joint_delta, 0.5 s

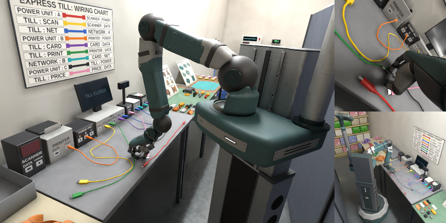R joints 59 63 133 -54 -11, 258 -318 797, -8 -8 -99, 63 -78 1, 0, tips 18 35 105, 19 57 108, 6 43 64. Torso joints 752. Base. Camera 529 449 1343, -44 -83 -36, -89 45 5

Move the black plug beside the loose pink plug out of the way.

R500496502503499500t501505498i501494497m500501498 B500500500
